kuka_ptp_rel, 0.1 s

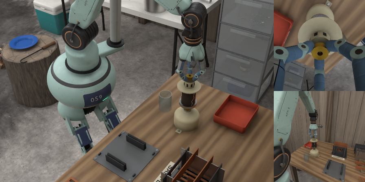R joints -29 16 101 -5 55 -168, 406 229 254, 0 1 -100, -94 -33 0, 21, tips 0 -18 147, 17 9 146, -15 9 146. Torso joints 250. Base. Camera 1109 -491 989, -65 43 -63, 58 81 -4

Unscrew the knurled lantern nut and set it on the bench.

PTP_REL {A1 0.10, A2 0.08, A3 -0.14, A4 0.25, A5 0.17, A6 4.17}
GRIP(22.5)
SET_thumb({thumb_x 0.0, thumb_y -3.8, thumb_z 0.7})
SET_index({index_x 4.1, index_y 3.1, index_z 1.1})
SET_middle({middle_x -4.2, middle_y 1.6, middle_z 1.2})
